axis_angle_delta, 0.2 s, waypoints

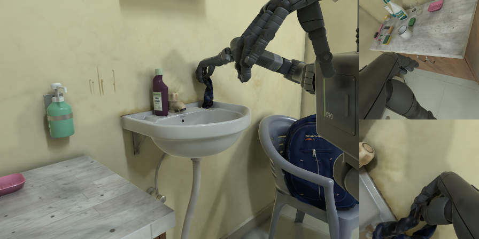R 426 -557 1081, 28 -35 -89, 90 -24 38, 0, tips 6 54 119, 20 45 122, 3 63 129, -13 48 121, -27 49 109. L 318 288 1163, 0 0 -100, -100 0 0, 96, tips 15 12 123, 21 -106 124, 4 -106 125, -13 -107 122, -28 -104 102. Camera 440 676 1185, 8 -97 -23, -100 -7 -4

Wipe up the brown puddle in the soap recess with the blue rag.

right position: -0.3 -0.1 -4.5; rotation: 0.75 0.49 0.46 4.3; thumb: 1.0 0.3 0.0; index: 0.0 -0.1 0.0; middle: 0.1 -1.3 -0.6; ring: 0.0 0.1 0.0; little: 0.0 0.1 0.0
left position: 0.1 0.1 0.0
